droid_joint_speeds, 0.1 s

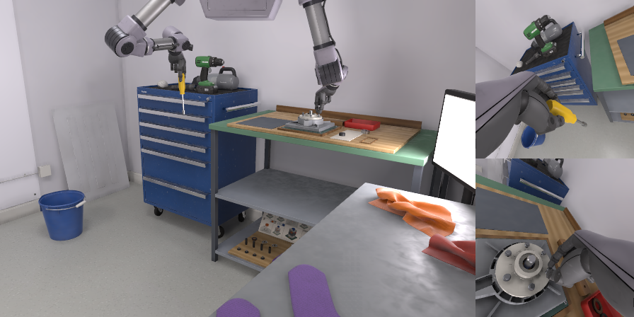R joints -5 18 101 37 -61 -25, 442 -308 946, 0 7 -100, 90 43 3, 0, tips 16 37 124, 21 55 125, 5 45 65, -12 43 57, -28 39 52. L joints -36 40 139 7 -67 44, 321 361 1088, 0 0 -100, -98 -17 0, 20, tips 15 -28 124, 22 -63 125, 5 -62 125, -12 -43 56, -28 -40 50. Torso joints 663. Base. Camera -1446 -301 1243, 94 20 -29, 21 -98 1

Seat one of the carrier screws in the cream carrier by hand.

[0.00, -0.02, -0.03, -0.01, 0.01, -0.02, 1.00, -0.008, 0.011, -0.005, 0.000, 0.000, 0.000, 0.000, 0.000, 0.000, 0.000, 0.000, 0.000, 0.000, 0.000, 0.000, -0.02, 0.03, 0.00, 0.00, 0.02, 0.03, 0.94, 0.000, 0.000, 0.000, 0.000, 0.000, 0.000, 0.000, 0.000, 0.000, 0.000, 0.000, 0.000, 0.000, 0.000, 0.000, 0.000, 0.000, 0.000, 0.00]
